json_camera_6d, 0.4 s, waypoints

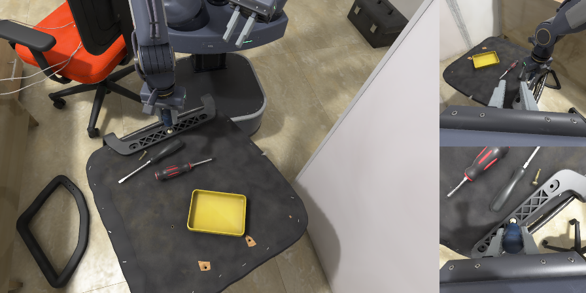R -154 -84 795, -5 51 86, -99 -15 2, 30. L 34 -269 674, -47 88 12, -84 -48 23, 26. Camera 1275, 6 -51 -86
{"right": {"position": [-0.154, -0.084, 0.795], "rotation": [-0.138, 0.845, -0.516, -0.989, -0.146, 0.025], "gripper": 0.030}, "left": {"position": [0.034, -0.269, 0.674], "rotation": [-0.260, -0.010, -0.966, -0.844, -0.483, 0.232], "gripper": 0.026}}

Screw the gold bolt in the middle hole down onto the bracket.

{"right": {"position": [-0.153, -0.083, 0.796], "rotation": [0.689, 0.641, -0.339, -0.723, 0.573, -0.386], "gripper": 0.000}, "left": {"position": [0.035, -0.269, 0.674], "rotation": [-0.260, -0.012, -0.966, -0.844, -0.483, 0.233], "gripper": 0.026}}
